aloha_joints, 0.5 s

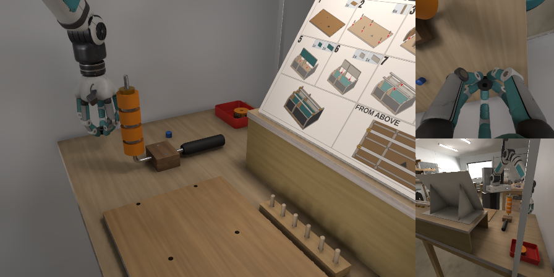R joints -2 44 93 0 42 -63, 638 18 58, 0 0 -100, 42 91 0, 22, tips 0 -18 146, 19 -6 146, 12 15 147, -12 16 146, -19 -5 146. Torso joints 672. Base. Camera -80 -498 455, 85 27 -45, 30 -96 0
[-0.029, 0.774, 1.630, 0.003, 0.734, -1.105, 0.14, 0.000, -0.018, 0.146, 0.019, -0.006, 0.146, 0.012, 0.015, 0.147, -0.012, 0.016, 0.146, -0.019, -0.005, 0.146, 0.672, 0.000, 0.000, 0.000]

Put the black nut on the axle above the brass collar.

[-0.002, 0.568, 1.771, 0.000, 0.801, -1.487, 0.05, 0.000, -0.002, 0.136, -0.004, 0.001, 0.132, -0.004, -0.004, 0.132, 0.003, -0.004, 0.131, 0.004, 0.000, 0.133, 0.672, 0.000, 0.000, 0.000]
